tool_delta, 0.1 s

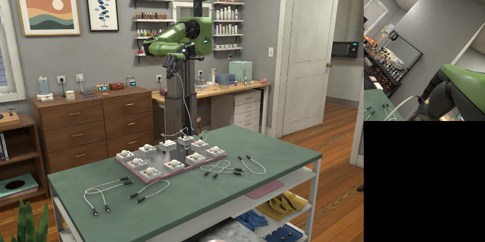R -59 179 1287, -36 80 -49, -35 -60 -72, 1, tips 13 36 124, 16 59 124, 7 45 65, -10 42 59. Base. Camera 1415, -1 29 96, 100 2 0

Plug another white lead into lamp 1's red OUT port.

R477524522500501520499t501503499i500497499m500500499r500500500 B500500500
